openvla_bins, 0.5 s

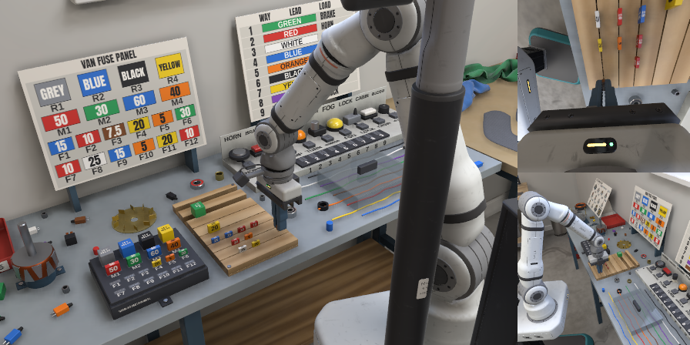R 48 114 1131, 6 86 50, -52 -40 75, 4. Camera 725, -5 -86 -50

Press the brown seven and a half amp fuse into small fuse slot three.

60 120 89 128 128 128 1
